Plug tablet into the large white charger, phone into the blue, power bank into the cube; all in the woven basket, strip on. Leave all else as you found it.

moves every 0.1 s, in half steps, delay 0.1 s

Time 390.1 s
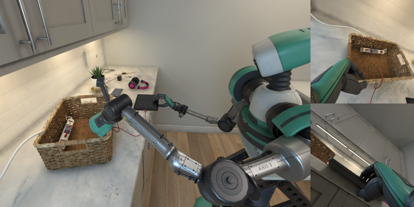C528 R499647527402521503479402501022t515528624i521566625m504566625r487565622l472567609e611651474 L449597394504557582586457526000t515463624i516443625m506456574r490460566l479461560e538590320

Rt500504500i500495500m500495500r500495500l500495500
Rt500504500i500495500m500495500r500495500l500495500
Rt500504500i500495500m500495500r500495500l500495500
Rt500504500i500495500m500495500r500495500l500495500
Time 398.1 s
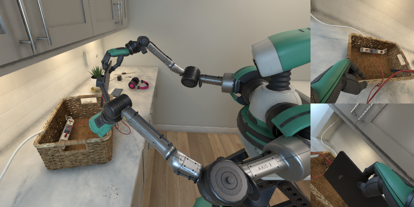C528 R440567455457590491419457461000t519544622i522560626m504557624r488553621l476553608e549582485 L449597394504557582586457526000t515463624i516443625m506456574r490460566l479461560e538590320

R454494424500486500500m502486492l500501500
R473494451
R494494483501498502500
R502494504l498502500
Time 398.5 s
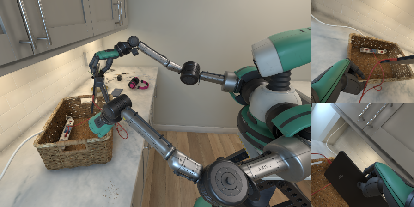C528 R432567442458590489422458454000t519543622i522560626m501556624r488553621l475554608e545571470 L449597394504557582586457526000t515463624i516443625m506456574r490460566l479461560e538590320

R503494505
R503494501
hold
hold
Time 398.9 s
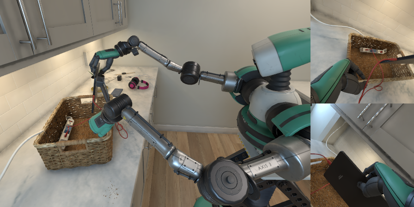C528 R432567442458590489422458455000t519543622i522560626m501556624r488553621l473556608e545572470 L449597394504557582586457526000t515463624i516443625m506456574r490460566l479461560e538590320

hold
hold
hold
Rm504485492
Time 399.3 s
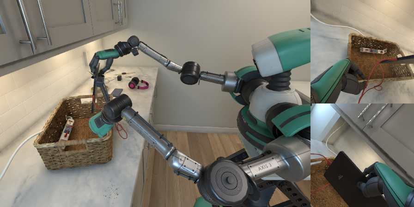C528 R432567442458590489422458455000t519543622i522560626m500556624r488553621l473556608e545572470 L449597394504557582586457526000t515463624i516443625m506456574r490460566l479461560e538590320

hold
L505496482
L511492442
R504504498500500500500 L518486415
R503528497501500497500 L529478420
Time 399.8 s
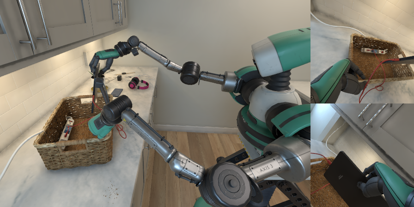C528 R432567443458590489422458455000t518543622i522560626m500556624r488553621l473556608e545572470 L450596386504557582586457526000t515463624i516443625m506456574r490460566l479461560e541591314

R502550499500500496500 L538472438
R502560504500500496500 L540470448
R502560504502500495500 L539472451
R503560501502500495500t499543468i497462476m504484491r501495498 L541472450
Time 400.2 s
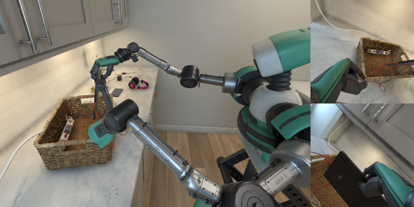C528 R432578442461591489420460454000t519543622i522560626m501556624r488553621l473556608e545580472 L458591373504557582586457526000t515463624i516443625m506456574r490460566l479461560e547591303

R503558497502500495500 L534474455
R501558497502500495500m502485491 L521484475
R502558499499500494500i497463477m496488494 L507496492
R501560502499500494500
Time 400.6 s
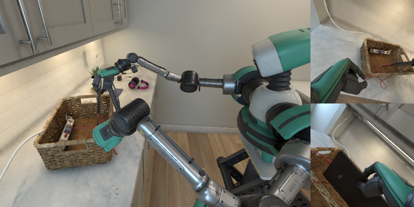C528 R433592442465593491419465454000t518543622i521560626m504557625r488553621l473556608e545587473 L464587366504557582586457526000t515463624i516443625m506456574r490460566l479461560e550591299

R501560502502500495500m502485491
R501558502502500495500
R502548499e503516505
R504524498501500497500i498462476m505484491
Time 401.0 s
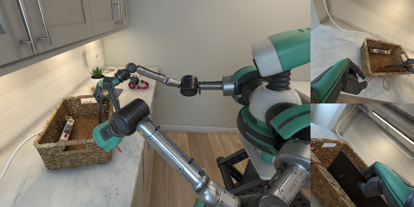C528 R433604442469595491417468454000t518543622i521560626m500556624r488553621l473556608e546591473 L463587366504557582586457526000t515463624i516443625m506456574r490460566l479461560e550591299

hold
hold
hold
hold
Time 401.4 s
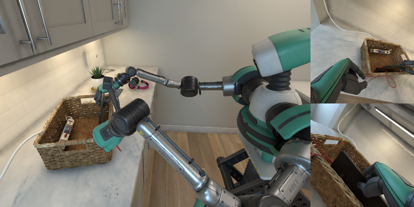C528 R433607442470595492417469454000t518543622i520560626m501555624r488552621l473556608e546592473 L463587366504557582586457526000t515463624i516443625m506456574r490460566l479461560e550591299

hold
hold
R502494499
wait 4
R503502501
R503508501
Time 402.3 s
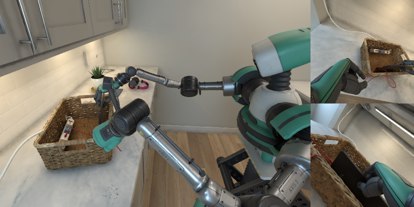C528 R433607442470595492417470454000t518543622i520560626m501555624r488552621l473556608e546592473 L463587366504557582586457526000t515463624i516443625m506456574r490460566l479461560e550591299

R503512501
R502512499
R502514499
R502514499
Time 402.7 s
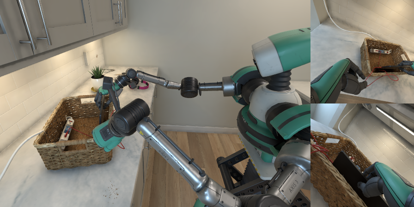C528 R433610442470595492417469453000t518543622i520560626m501555624r488552621l473556608e546593474 L463587366504557582586457526000t515463624i516443625m506456574r490460566l479461560e550591299

hold
R501512502
hold
hold
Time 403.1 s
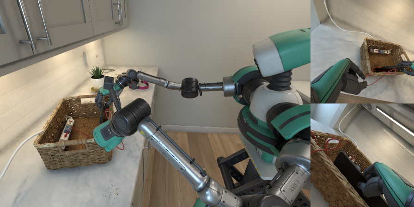C528 R433610442469595492417469453000t518543622i520560626m501555624r488552621l473556608e547594474 L464587366504557582587457526000t515463624i516443625m506456574r490460566l479461560e550591299

hold
hold
hold
hold
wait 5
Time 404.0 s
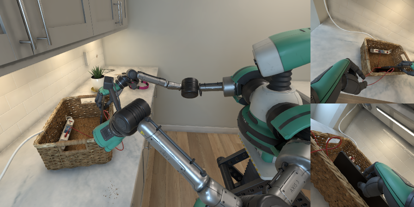C528 R433610442469595492417469453000t518543622i520560626m501555624r488552621l473556608e547594474 L464587366504557582587457526000t515463624i516443625m506456574r490460566l479461560e550591299

R500504500t501541472i499465479
R499500498t497521490i500483493m503493497r500498499
R499498498t500499500i500501500m500501500r500501500
Rl500501500
R504498500t499499500i499502500m499502500r500502500l500502500
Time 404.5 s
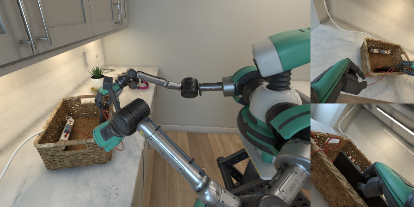C528 R433610442470595492417469453003t519541623i521561626m501556624r488553621l473556608e546594474 L463587366504557582586457526000t515463624i516443625m506456574r490460566l479461560e550591299

R507498501t499499500i500502500m499502500r500503500l500503500
R510498502t500498500i500503500m499504500r500504500l500505500
R512496501t498492500i500503499m501504500r500507500l499506501
R512496503t497491501i501501500m501503501r500507501
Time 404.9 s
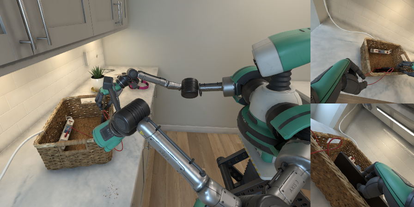C528 R435610442470595492417469453011t518537623i520565626m500561624r488557621l473561608e547596476 L463587366504557582586457526000t515463624i516443625m506456574r490460566l479461560e550591299

R512496503t497491501i501498500m502502501l499503501
R512498503t497491502r500503501l500502500
R513498505t498490502
R514496507t499488502m502500500r500501500
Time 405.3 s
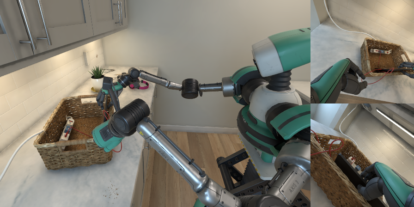C528 R437609442469595491417469453012t514536623i521563626m502563625r488562622l472565609e548597478 L463587366504557582586457526000t515463624i516443625m506456574r490460566l479461560e550591299

R517494508t499488502
R516490506t500487502
R516486506t500486503
R513484505t501486503
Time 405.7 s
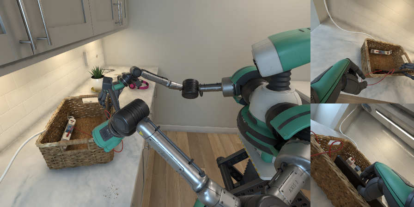C528 R440607443469595491417469453016t513532623i521563626m504563625r488563622l472565609e549598480 L463587366504557582586457526000t515463624i516443625m506456574r490460566l479461560e550591299

R511486504
R505492502t502491502
Rt501504500
Rt501509499
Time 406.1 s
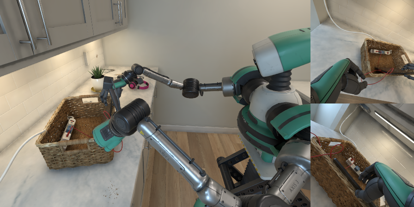C528 R441605444470595492417469454027t515521626i521563626m504563625r488563622l472565609e550598481 L463587366504557582586457526000t515463624i516443625m506456574r490460566l479461560e550591299

hold
Rt500507498
Rt500506498
Rt500505499
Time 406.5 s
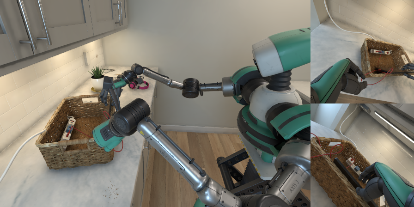C528 R441605444470595492417469453019t515529625i521563626m504563625r488563622l472565609e550598481 L463587366504557582586457526000t515463624i516443625m506456574r490460566l479461560e550591299

R497500499t500504499
Rt500503500
hold
hold
R503480501
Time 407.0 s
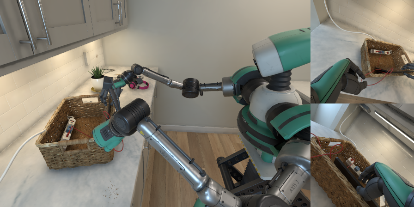C528 R440605443470595492417469453015t515532624i521563626m504563625r488563622l472565609e549597480 L463587366504557582586457526000t515463624i516443625m506456574r490460566l479461560e550591299

R506458499
R512438501t500501500
R517432503t500498500
R512454503
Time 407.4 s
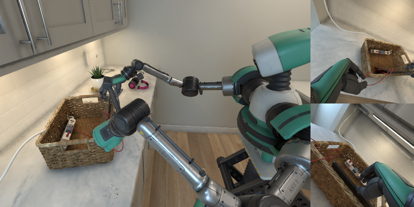C528 R442596444470595492417469454014t515533624i521563626m504563625r488563622l472565609e548593481 L463587366504557582586457526000t515463624i516443625m506456574r490460566l479461560e550591299

hold
hold
R500500500
R504498505500502500500 L503498501498502501500
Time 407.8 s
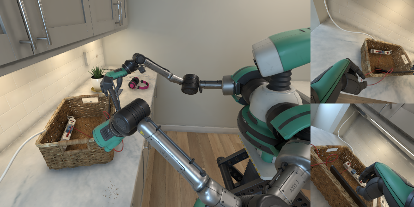C528 R443592444470595492417470454016t515531624i521563626m504563625r488563622l472565609e548592481 L463587366504557582586457526000t515463624i516443625m506456574r490460566l479461560e550591299

R525494521501508497500 L512496508497512508500
R550492541499512494500 L522494514493524514500e506498493
R561490551498514492500 L530494517491528518500
R562490553500516491500 L530494517490530520500
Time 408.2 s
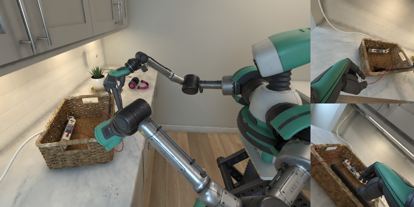C528 R450591449472596493413472459016t515531624i521563626m504563625r488563622l472565609e553595489 L466587368509560579592464517000t515463624i516443625m506456574r490460566l479461560e551591298

R561494551500516491500 L529496515491530519500
R561500551500514491500 L526496514491530519500
R561506551500514491500e539508550 L527494516491530519500
R561510551500512491500 L530494517491530519500
